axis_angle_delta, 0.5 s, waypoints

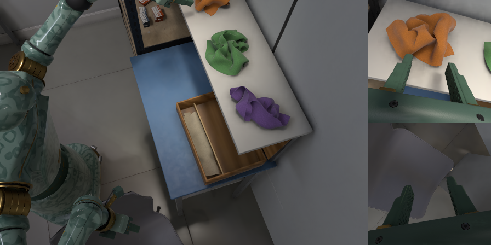R 485 -323 140, 35 -12 -93, 89 -27 37, 50. L 720 342 419, 78 20 -59, 25 -97 -1, 50. Base. Camera 655 -409 1144, 3 39 -92, 100 -8 0

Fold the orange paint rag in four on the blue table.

right position: 0.0 0.0 0.0
left position: 3.9 -0.8 -3.8; rotation: -0.26 0.93 -0.27 3.6
base: 0.0 0.0 0.0
